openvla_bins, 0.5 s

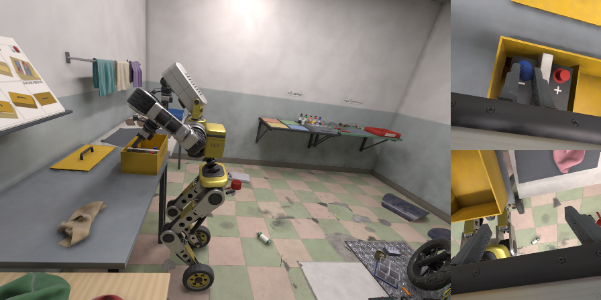R -419 -259 1440, -13 93 35, -13 -37 92, 110. L -490 -27 1113, -68 70 20, -10 -36 93, 18. Base. Camera 1400, 13 -93 -35

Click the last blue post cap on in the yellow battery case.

128 128 128 128 128 128 255 117 136 129 128 128 128 0 128 128 128
